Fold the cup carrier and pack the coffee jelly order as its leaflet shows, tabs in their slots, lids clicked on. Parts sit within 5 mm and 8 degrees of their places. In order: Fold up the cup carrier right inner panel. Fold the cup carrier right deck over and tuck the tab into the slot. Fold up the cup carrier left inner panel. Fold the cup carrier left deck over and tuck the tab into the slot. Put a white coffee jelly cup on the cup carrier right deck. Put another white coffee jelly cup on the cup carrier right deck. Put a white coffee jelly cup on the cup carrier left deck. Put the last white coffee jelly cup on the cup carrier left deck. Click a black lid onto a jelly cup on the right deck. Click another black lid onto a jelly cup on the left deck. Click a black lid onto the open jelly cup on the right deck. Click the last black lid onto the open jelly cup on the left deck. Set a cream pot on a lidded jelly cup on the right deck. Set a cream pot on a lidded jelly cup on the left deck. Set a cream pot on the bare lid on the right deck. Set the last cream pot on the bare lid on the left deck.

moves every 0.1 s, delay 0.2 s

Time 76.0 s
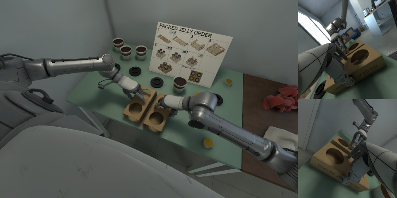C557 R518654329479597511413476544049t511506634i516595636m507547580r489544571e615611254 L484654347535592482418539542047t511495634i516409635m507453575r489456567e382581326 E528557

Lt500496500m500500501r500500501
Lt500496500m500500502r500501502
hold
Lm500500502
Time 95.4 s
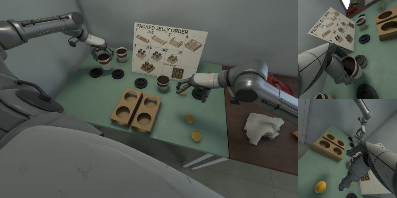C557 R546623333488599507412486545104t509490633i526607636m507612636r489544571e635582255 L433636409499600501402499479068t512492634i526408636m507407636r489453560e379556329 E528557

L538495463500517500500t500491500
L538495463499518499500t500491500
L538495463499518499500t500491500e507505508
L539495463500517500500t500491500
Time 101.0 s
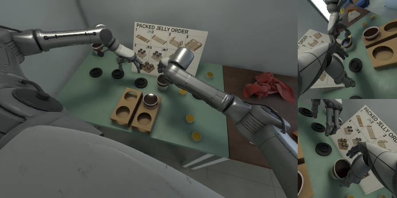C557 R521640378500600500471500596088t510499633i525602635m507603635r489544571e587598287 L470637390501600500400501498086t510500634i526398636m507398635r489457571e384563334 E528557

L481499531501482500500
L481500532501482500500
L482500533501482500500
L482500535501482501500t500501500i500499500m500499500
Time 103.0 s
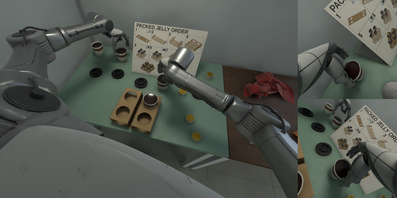C557 R521640378500600500471500596088t510499633i525603635m507603635r489544571e587598287 L454640442500600500431500428088t510501634i526397636m507397635r489457571e401571345 E528557

R500516499t500503500i501499500m500499500
R501514498t501506500i501495500m500495500
R501509498t501509501i500492500m500492500
R501505499t502511501i500490500m500489500
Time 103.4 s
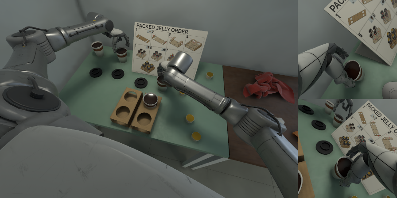C557 R520647378499600500471500596084t511501634i526601635m507602635r489544571e585602285 L454640442500600500430500428088t510501634i526397636m507397635r489457571e401571345 E528557

Rt501505500i500495500m500490500
Rt500498500i500495500m500495500
R500499498t499500500i500499500m500499500
Rt500506500i500497500m500499499r500500498
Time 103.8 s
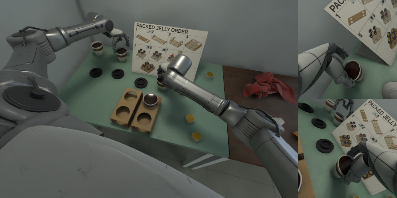C557 R520648378499600500471500596070t511506634i526592635m507592636r489544571e585602285 L454640442500600500430500428088t510501634i526397636m507397635r489457571e401571345 E528557

Rt501511500m500498499r500500497
Rt500509500r500500497
R500499499t500509500i499496500m500495500r500500497
R500500499t500509500i499495500r500500497
R500498499t500509500r500500497
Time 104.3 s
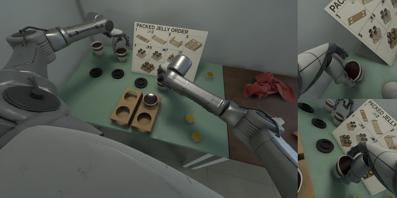C557 R520649378499600500471500596068t512508634i526592635m507593635r489544568e585602285 L454640442500600500430500428088t510501634i526397636m507397635r489457571e401571345 E528557

R500489498t500509500r500500497
R500477498e504488507
R496462495t500509500i500496500r500501497e505482510
R491453490
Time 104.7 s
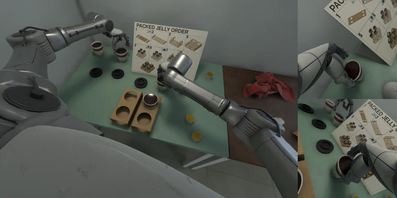C557 R520644377499600500471500596068t512508634i525592635m507592636r489544564e586600285 L454640442500600500430500428088t510501634i526397636m507397635r489457571e401571345 E528557

R483454482
R476461474t500509500r500501498
R469471468
R465480463
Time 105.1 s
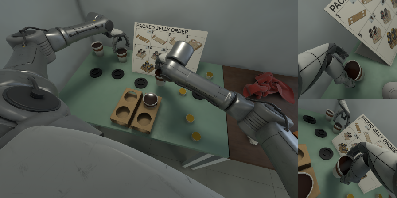C557 R513627371499600501472499596068t512508634i526592636m507592636r489545562e587596288 L454640442500600500430500428088t510501634i526397636m507397635r489457571e401571345 E528557

R467485459e486503503
R471487456e488504502
R476488452e489506500
R482488449e497499502
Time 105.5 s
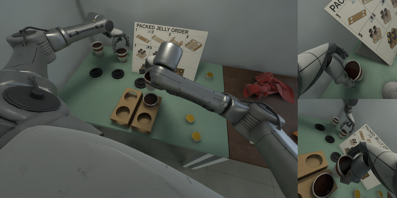C557 R501620356499600501472499596068t512508634i526592636m507592636r489546561e583597289 L454640442500600500430500428088t510501634i526397636m507397635r489457571e402571345 E528557

R488489448e508483507
R493492448e515471512
R496504451e512480507
R497517457e505501498
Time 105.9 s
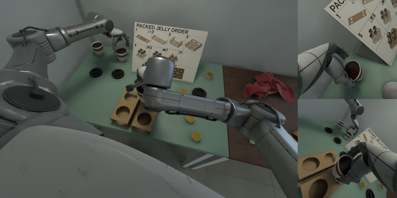C557 R494616332499600501472498596068t512508634i526592636m507592636r489546561e585592291 L454640442500600500430500428088t510501634i526397636m507397635r489457571e402571345 E528557

R498527470e501515491
R499534481e501519488
R499530490e502515489
R500521496499500500500e501509493
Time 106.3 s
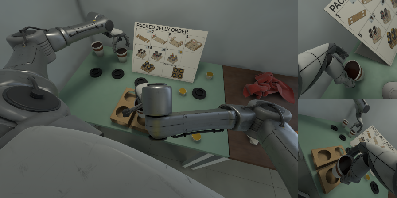C557 R493625320499600501472499596068t512508634i526592636m507592636r489546561e587594289 L454640442500600500430500428088t510501634i526397636m507397635r489457571e402571346 E528557

R501511498
hold
hold
hold
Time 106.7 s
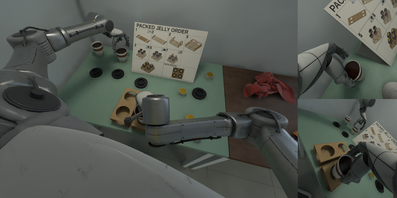C557 R493633318500600500472500596068t512508634i526592636m507592636r489546561e588599286 L454640442500600500430500428088t510501634i526397636m507397635r489457571e402571345 E528557

R500502499 L499502497500499500500
R500508499 L498506497
R501514499 L498512498500499500500
R501518500 L500515498t500499500m500502500
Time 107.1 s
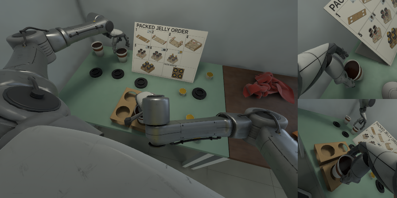C557 R493635319499600500471500596068t512508634i526592636m507592636r489546561e588600285 L453642442500600500431500428088t510501634i526397636m507397635r489457571e401572345 E528557

R501519499 L501513498t501496500i500503499m500505500
R501518498 L500509498t501492500i500507499m500509500
R500514498e500504496 L500504498t502490500i500509500m500511500
R500511498e500502498 Lt502489500i500510500m500506500
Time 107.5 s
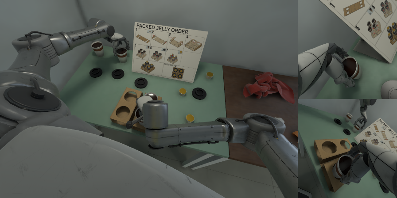C557 R493644319500600500472500596068t512508634i526592636m507592636r489546561e588604282 L453648442500600500432500427080t511497634i525401635m507402635r489457571e403575345 E528557

R500507499e500502499 Lt501496500i500506500m500499500
R500505499t500507500i499497500m500496500r500501500e500502499 Lt500502500i500505500m500499500
Rt500502500i500499500m500499500 Lt500497500i500501500m500503500
Rt500499500i500501500m500501500r500499500 L501499498t500492500i500503500m500505500r500499498
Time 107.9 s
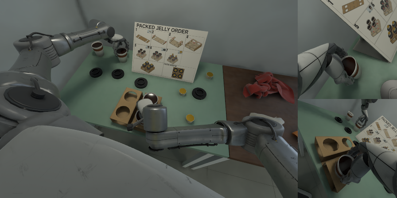C557 R493648319500600500472500596068t512508634i526592636m507592636r489546561e588605281 L453648442500600500432500427070t512492634i526407635m507405635r489457571e403576345 E528557

R501499499r500499500 Lt501489500m500505500r500500497
Rt500499500i500501500m500501500 Lt501490500i499504500m500505500r500500497
Ri500502500m500502500 Lt500490500r500500497
R500496499t500497500i500503500m500503500 L501498498t500491500r500500497
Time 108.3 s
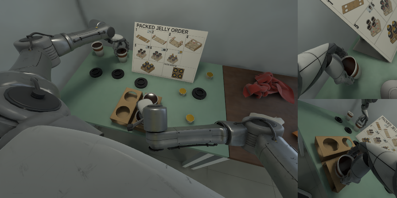C557 R493648319500600500472500596071t511506634i526593636m507593636r489545561e588605281 L453648442500600500432500427068t512492634i526408635m507406635r489456569e403576345 E528557

R500487498t499494500i500507500m500507500r500499503 L501489496500501500500t500491500m500505499r500500497
R501478498r500499506 L502479491500503500500
R506472501t500497500i500505500r500499507 L505472478500507500500t500491500r500499497
R514473506t500501500r500499506 L508473463500513500500
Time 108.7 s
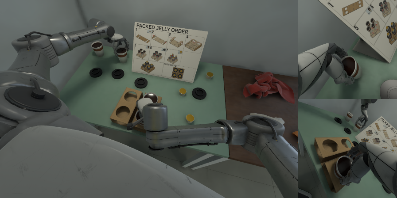C557 R493643319499600500472500596082t510501634i526599636m507599636r489544563e588604282 L453645440500600500430500429068t512491634i525408635m507406635r489456565e401573344 E528557

R527481513t500501500r500499505e524481502 L510478457500517500500t500491500i500504500r500499497
R540491520i500499500m500499500e535481495 L511484458499518500500t500491500r500499498e484485490
R547499525i499500500m500500499e538484488 L511489461499519500500t500491500r500499498e488488493
R549504526t500505500i499498500m500498499r500500499e537487484 L510492463499520499500t500491500e492492493
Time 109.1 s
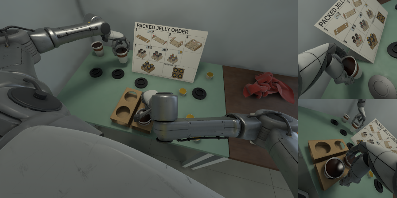C557 R501635323500600500471500596084t510501634i526601636m507600636r489543570e594599284 L457636426499600501418500443068t512492634i525408635m507406635r489455562e393568340 E528557

R548508525t500501500i500499500m500499500r500500501e533489482 L508493464499519499500t500491500r499499499
R547510524t501503500i500496500m500496501e529490482 L507493465499519500500t500491500
R547511525t501504500i500496500m500495501r500500501e526490483 L508494466499519500500t500491500
R547512525t501504500i500496500m500495500e523490485 L508495467499519500500t500491500
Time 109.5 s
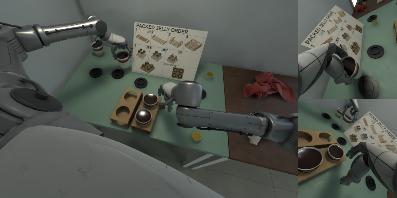C557 R522638335500600499471501596080t511503634i525599636m507599635r489543571e610593277 L460634411500600501405500468068t512492634i526408635m507406635r489454561e386562336 E528557

R547513525t501504500i500496500m500495500e520491486 L508495467499519500500t500491499
R547512525t501504500i500496500m500495500e516491488 L508495467499520499500t500491499
R547512524t501504500i500496500m500495500e513492490 L508495467499519499500t500491500
R547513524t501504500i500496500m500495500e511492493 L508496467499519500500t500491500
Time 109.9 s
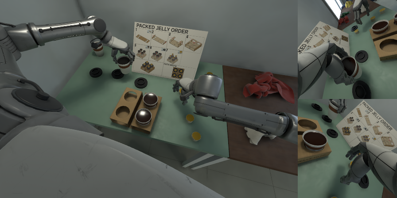C557 R542643347500600499471501596070t512508634i525594636m507593636r489543571e620588270 L463632397500600501400500496068t512491634i526408635m507406635r488454560e384560334 E528557

R546513524t501504500i500496500e508491496 L508497467499519500500t500491500
R546512524501501499500t501504500i500496500e506491498 L509496466499519500500t500491500
R542511522t500504500i500498500m500497499r500500499e503493501 L509496465499519500500t500491500
R536510518501500500500t500501500m500500499r500501500e501495502 L509496464499519500500t500491500
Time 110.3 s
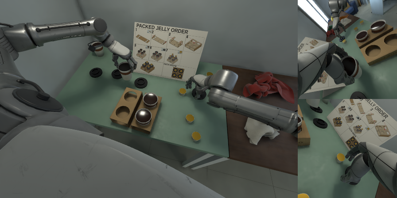C557 R562650358500600499471501596060t512512634i525589636m507587636r489543571e626584266 L467632383500600501403500525068t512492634i526408635m507406635r488454560e383560333 E528557

R525509512t500501500i500499500m500499500e499498502 L509496462499519500500t500491500
R515509506m500501500r500500501e497502502 L510497460499519500500t500491500
R506505502e497503502 L510499460499518500500t500491500
Re498502502 L509500462500516500500t500491500
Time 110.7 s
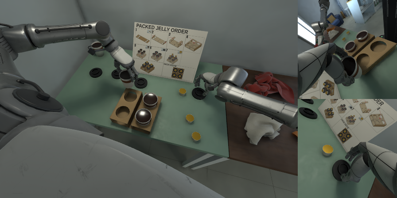C557 R576654365500600499472500596056t513515634i525587636m507586635r489544571e627581267 L470631368500600500414500551068t512492634i526408635m507406635r488454560e382559333 E528557

R500499499 L507503470500511500500t500491500
L505505480499506500500t500491500
L503504489499503500500t500491500
Lt500491500
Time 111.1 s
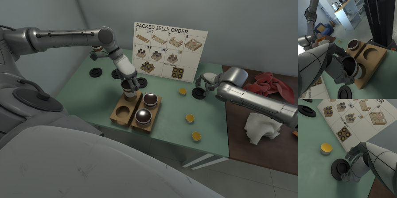C557 R577655366500600500472500596056t513515634i525587636m507587635r489543572e626582267 L474632353500600500426500568068t512492634i526408635m507406635r488454560e383561333 E528557

Lt500491500
Lt500491500
Lt500489499i499505500m500506499
L500502498t500488499
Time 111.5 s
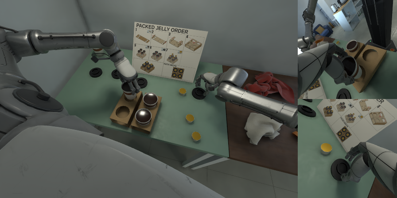C557 R577655366500600500472500596056t513515634i525587636m507587635r489543572e626582267 L474633352500600500427500568068t512492634i526408635m507406635r488454560e383562333 E528557

L499508498t500488499i499506500
L499514499t500488500
L499518499t500488500i500506500
L500519498t500488500
L501518499t500488499
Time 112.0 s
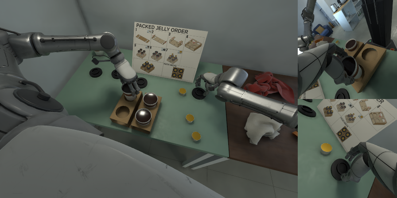C557 R577655366500600500472500596056t513515634i525587636m507587635r489543572e626582267 L474637352500600500427500568068t512491634i525408635m507406635r488454560e383564333 E528557

L500514499t500488499
L500511498t500488499
L500507498t500488500m500507500
L500504498t500491500i499504500m500505500
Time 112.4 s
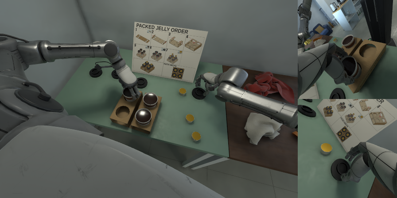C557 R577655366500600500472500596056t513515634i525587636m507587635r489543572e626582267 L473646352500600500427500568068t512491634i526408635m507406635r488454560e385570333 E528557

Lt500497500i500501500m500502500
L501499499t500501500i500499500m500499500
L501498499
Li500499500m500499500
